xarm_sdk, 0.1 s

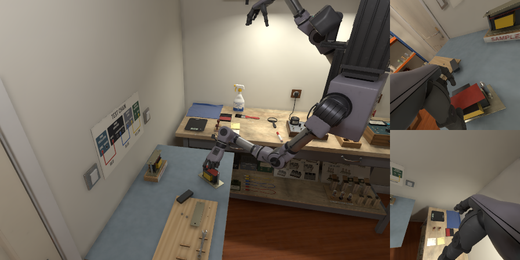R 555 -37 1726, 0 0 -100, 100 0 0, 96, tips 15 -12 123, 26 105 124, 5 106 125, -16 106 122, -40 102 103. L 517 389 991, 0 1 -100, 3 -100 -1, 33, tips 15 -13 110, 24 -79 111, 5 -43 74, -11 -40 66, -27 -37 60. Base. Camera -133 1225 1857, 59 -63 -50, -74 -67 -2
right.set_servo_cartesian([554.7, -36.9, 1726.5, -180.0, 0.0, 90.0])
right.set_gripper_position(850)
right.move_thumb(15.0, -12.0, 123.1)
right.move_index(25.9, 105.4, 124.4)
right.move_middle(5.0, 106.3, 125.3)
right.move_ring(-16.1, 106.2, 121.7)
right.move_little(-39.7, 102.0, 103.2)
left.set_servo_cartesian([516.6, 389.3, 990.5, -179.5, -0.1, 1.5])
left.set_gripper_position(294)
left.move_thumb(15.1, -13.0, 109.8)
left.move_index(23.8, -78.9, 111.3)
left.move_middle(5.0, -43.4, 74.3)
left.move_ring(-11.3, -40.2, 66.0)
left.move_little(-26.9, -37.2, 59.7)
base.move(0.0, 0.0, 0.0)

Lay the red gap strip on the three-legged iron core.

right.set_servo_cartesian([554.8, -36.9, 1726.5, -180.0, 0.0, 90.0])
left.set_servo_cartesian([517.6, 389.5, 1004.5, -179.5, -0.1, 1.6])
left.set_gripper_position(287)
left.move_thumb(15.1, -13.2, 109.7)
left.move_index(23.8, -78.4, 111.2)
left.move_middle(5.0, -43.4, 73.7)
left.move_ring(-11.5, -40.0, 65.4)
left.move_little(-27.2, -37.1, 59.8)
base.move(-0.1, 0.2, 0.0)
